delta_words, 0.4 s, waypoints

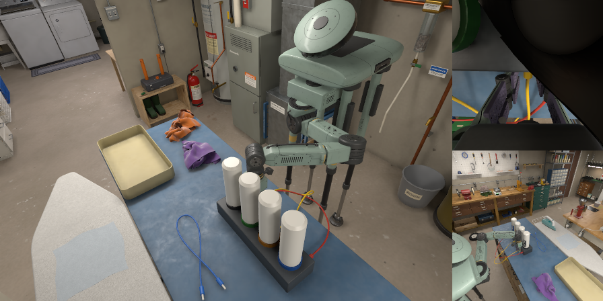R 45 882 727, 0 100 -1, -58 0 82, 28. Base. Camera 922, -6 64 77, 100 9 0

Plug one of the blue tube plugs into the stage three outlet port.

R right 19 up 42 away 26 tipnear 1 ccw 6 tipleft 1 B500500500
